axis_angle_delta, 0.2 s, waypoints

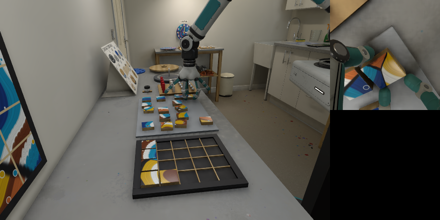R 564 -207 26, 0 0 -100, -34 94 0, 56, tips 0 -36 147, 113 -36 129, 21 29 146, -21 29 147, -113 -36 129. Camera 451 714 364, 23 -88 -41, -97 -24 -4

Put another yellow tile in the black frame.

position: 0.0 0.0 0.0; gripper: 5.4; thumb: 0.0 0.2 0.0; index: 0.0 0.0 0.0; middle: -0.1 -0.2 0.0; ring: 0.1 -0.2 0.0; little: 0.1 0.0 0.1
